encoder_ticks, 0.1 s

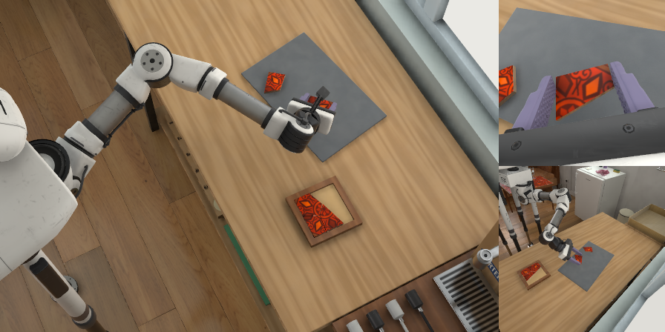R joints -12 106 102 88 126 89 -104, 888 -213 74, 73 34 -60, 42 -91 0, 62. Torso joints 477. Camera 110 -835 1716, 29 33 -90, 74 -67 -1
1908,3251,3210,3053,3485,3065,869,62,477

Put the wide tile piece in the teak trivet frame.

1918,3259,3195,3122,3493,3054,871,55,477
